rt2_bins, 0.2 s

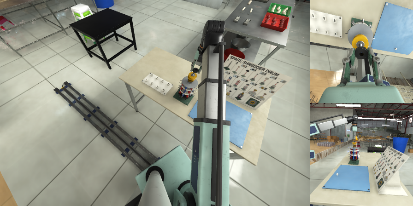R 480 521 313, 1 -1 -100, 58 -82 1, 34. Base. Camera -10 226 783, 26 42 -87, 85 -53 0

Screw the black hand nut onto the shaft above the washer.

0 128 129 125 128 128 128 255 128 128 128
